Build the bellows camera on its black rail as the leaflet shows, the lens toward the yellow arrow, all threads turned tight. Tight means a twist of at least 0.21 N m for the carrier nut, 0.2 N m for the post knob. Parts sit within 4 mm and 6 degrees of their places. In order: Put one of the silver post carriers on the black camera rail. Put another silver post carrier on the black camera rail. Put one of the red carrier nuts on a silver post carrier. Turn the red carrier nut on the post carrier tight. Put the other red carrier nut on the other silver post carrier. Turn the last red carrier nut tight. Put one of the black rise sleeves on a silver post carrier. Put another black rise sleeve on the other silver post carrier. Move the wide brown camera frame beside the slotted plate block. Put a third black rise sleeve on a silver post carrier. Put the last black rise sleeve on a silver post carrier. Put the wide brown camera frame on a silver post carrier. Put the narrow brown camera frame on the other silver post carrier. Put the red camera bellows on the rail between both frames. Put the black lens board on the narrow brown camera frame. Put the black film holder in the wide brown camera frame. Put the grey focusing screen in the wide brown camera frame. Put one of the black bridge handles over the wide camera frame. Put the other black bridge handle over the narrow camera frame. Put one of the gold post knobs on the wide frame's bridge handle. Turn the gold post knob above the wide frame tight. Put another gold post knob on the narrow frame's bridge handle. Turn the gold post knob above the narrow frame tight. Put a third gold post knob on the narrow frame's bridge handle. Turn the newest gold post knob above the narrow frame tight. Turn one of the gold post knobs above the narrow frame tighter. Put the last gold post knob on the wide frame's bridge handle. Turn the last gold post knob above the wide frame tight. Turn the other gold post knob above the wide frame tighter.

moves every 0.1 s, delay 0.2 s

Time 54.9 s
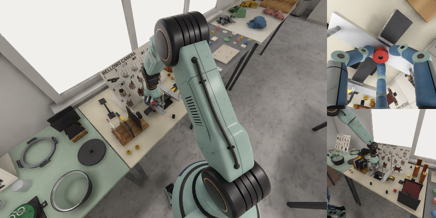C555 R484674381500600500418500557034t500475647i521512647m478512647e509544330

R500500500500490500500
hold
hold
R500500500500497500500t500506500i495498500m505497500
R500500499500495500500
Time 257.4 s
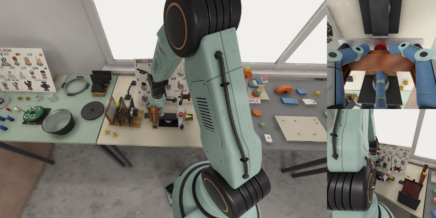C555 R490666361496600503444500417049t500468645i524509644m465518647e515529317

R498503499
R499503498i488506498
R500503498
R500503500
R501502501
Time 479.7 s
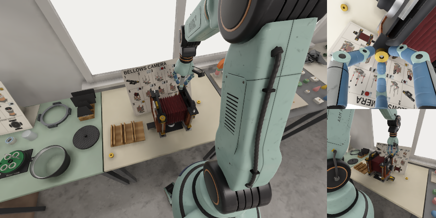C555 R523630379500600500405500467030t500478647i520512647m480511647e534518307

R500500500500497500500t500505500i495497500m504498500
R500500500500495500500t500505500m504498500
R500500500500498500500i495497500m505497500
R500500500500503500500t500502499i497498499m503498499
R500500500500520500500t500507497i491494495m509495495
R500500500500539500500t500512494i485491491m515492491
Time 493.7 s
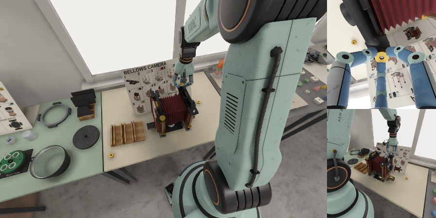C555 R523631379500600500427500569019t500483646i516508646m484508646e534518307

R500499500500500500500
hold
Rt500511495i484492492m514493493
R500499500500503500500t500505498i493496497m506497497
R500499500500506500500t500499500i501500500m499500500
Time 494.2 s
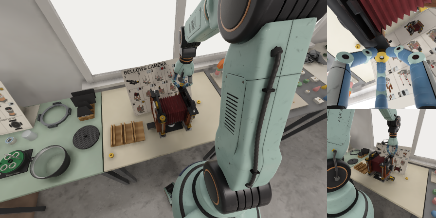C555 R524631379500600500430500571019t500483646i516508646m484509646e534518307

R499499500500490500500t500497500i502501500m498501500
R499500500500466500500t500497500i502502500m497501500
R500500500500451499500
R501500500500447499500
R500500500500448500500t500499500i501501500
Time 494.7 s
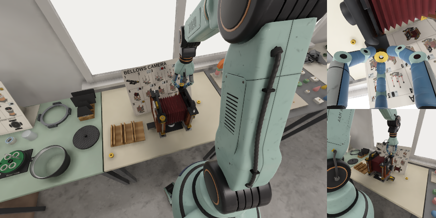C555 R523631379500600500412500548026t500479646i518510647m482510646e534518307

R500500500500448500500t500499500m499501500
R500500500500463499500t500499500
R500500500500484499500t500499500
hold
hold
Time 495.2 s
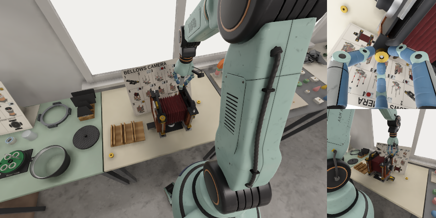C555 R523631379500600500405500468029t500478646i519511647m480511646e534518308

hold
R500500500500498500500t500505500i495497499m504498500
R500500500500495500500
R500500500500498500500t500505500i495498500
R500500500500506501500t500499500i500501500m504498500
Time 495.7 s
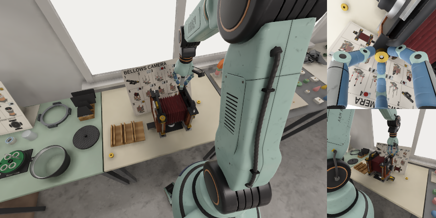C555 R523631379500600500406500465025t500480646i518510647m482510646e534518308

R500500500500524501500t500503499i496498498m503498499
R500501500500541500500t500508496i489494494m509495495
R500500500500549500500t500513494i484491491m513491492
R500500500500550500500t500513494i484491491m514490491
R500500500500550501500
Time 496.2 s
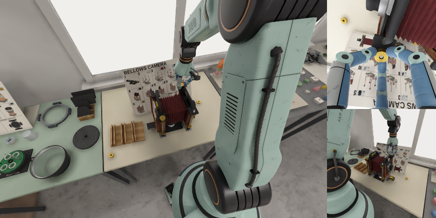C555 R523631379500600500400500506020t500482646i516509646m485510646e534518307

R500499500500547501500m513489492
R501499500500529500500
R500499500500510500500
hold
Rt500511496i488492494m510490494
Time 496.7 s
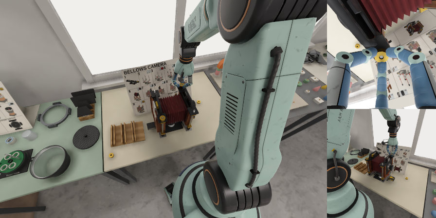C555 R523631379500600500430500571019t500482646i515509646m485510646e534518307

R501499500500500500500t500509496i491493495m508492495
hold
Ri490493495
R501499499m508491495
Rt500510495i488492494m510490494
R501499500t500511495i487491493m511489493
Rt500512494i485490491m513488491
Rm513488492
R501499500500501500500t500508496i490493495m508492495
R501499500500505500500t500502499i498498499m502498499
R501499499500501500500t500498500i501501500m499501500
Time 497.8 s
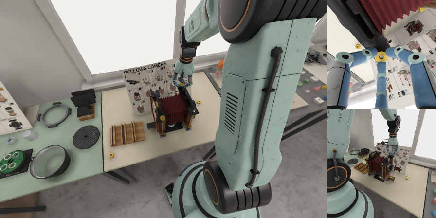C555 R524631379500600500430500572020t500482646i515509646m485510646e534518307

R501499499500479500500t500497500i503502500m497502500
R501500500500457499500t500497500m497501500
R500500500500448499500
R500500500500447500500m499500500
R500500500500447500500t500499500i501500500
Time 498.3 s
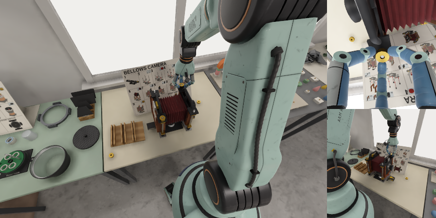C555 R524631379500600500408500539027t500479646i518511647m482512646e534518307

R500500500501454499500m499500500
R500500500501474500500
R500500500500492500500t500499500
R500500500
hold
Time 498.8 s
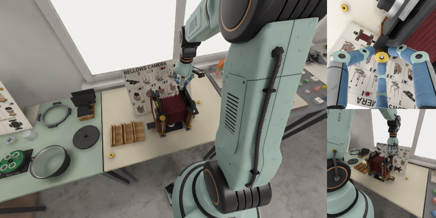C555 R524631379500600501406500467029t500477646i519511647m481512646e534518307

hold
hold
R499500500
R499501500
hold
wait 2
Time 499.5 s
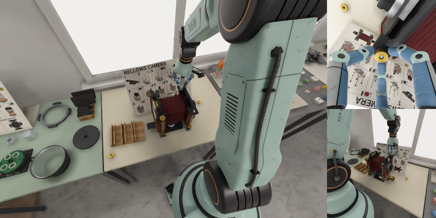C555 R523631379500600500405500467030t500477646i519511647m481512646e534518307

R500500500500497500500t500504500i496498500m503498500
R500499500500495500500
R500499500500498500500t500504500i496498500m503498500
R500500500500506500500i495497500m503497500
R500500500500524500500t500501500i499499500m500499500
R500500500500541501500t500505498i493496496m506496497
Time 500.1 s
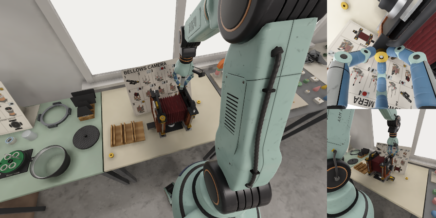C555 R523631379500600500407500464024t500480647i517509647m483510646e534518307

R500500500500548501500t500510495i486494492m512493493
R500500501500549500500t500512494i482492490m516490491
R500500501500550500500
R500499501500547501500
R500499500500529501500
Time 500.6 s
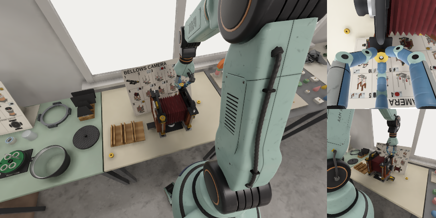C555 R523631379500600500406500533020t500483645i516507646m484510646e534518307

R501499500500510500500
Rt500509496i485495492m512491493
R500499500500500500500t500507497i487496494m510492495
Ri487495493m511492494
R501499500500503500500t500504499i494498498m505497498
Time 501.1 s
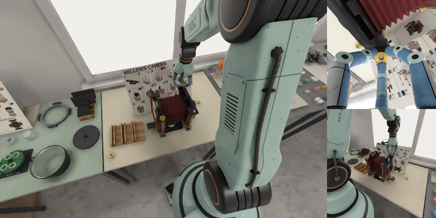C555 R523631379500600500430500571019t500483645i516507646m485510646e534518307

R501500501500506500500t500499500i501500500m500501500
R500500500500490500500t500498500i502501500m498501500
R500500500500466500500t500497500i502501500m497501500
R500500500500452500500
R500500500500448499500i501501500m499500500
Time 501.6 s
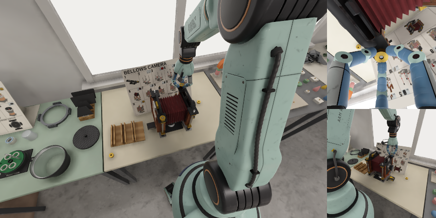C555 R523631379500600501428500569023t500481646i518508647m483511646e534518307

R500500500500447499500i502502500
R500500500500448499500t500499500
R500500500500463500500i501502500m499500500
R500500500500484500500t500499500
hold
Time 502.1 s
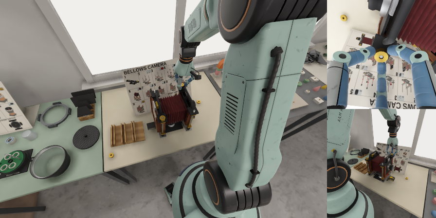C555 R523631379500600500403500474028t500478646i520510647m481511646e534518307

hold
Rt500499500
R500500500500499500500t500504500i495498499m504498500
R500500500500496500500i495498499
Ri495498500m504498500
R500500500500501500500t500499500i496498500m500499500
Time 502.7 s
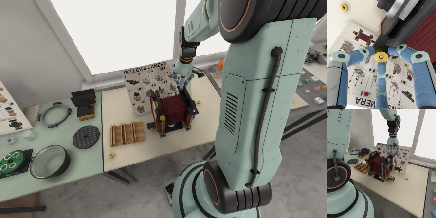C555 R523631379500600500406500466025t500479646i518510646m482511646e534518307

R500500500500514500500t500503499i497498499m504498498
R500501500500533500500t500508497i491495495m510494495
R500501500500546501500t500510496i489495494m512493494
R500500500500549501500t500509496i487495493m512491493
R500500500500550500500t500510496i486495493m513490493
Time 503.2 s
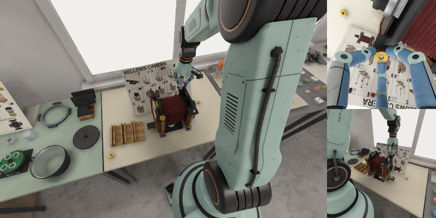C555 R523631379500600500401500488021t500481646i516507646m484510646e534518307

R500500500500551500500t500511495i484495492m515489491
R500499500500539501500
R500499500500518501500
R500500501500505500500t500509496i487496493m512490493
Rt500506497i489498495m510491495
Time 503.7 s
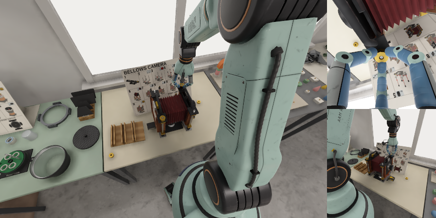C555 R523631379500600500427500568019t500483646i515507646m485510646e534518307

hold
R500499500500501500500t500505498i492498497m507494497
R501500500500505500500t500502499i498499499m502499499
R501500500500500500500t500499500i501501500m499501500
R500500500500478500500t500497500i502502500m497502500
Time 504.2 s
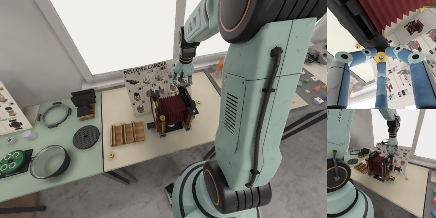C555 R523631379500600501431500573020t500482646i516507646m484510647e534518307

R500500500500457500500
R500500500500449500500
R500500500500447499500i502501500
R500500500500447499500
R500500500500454499500
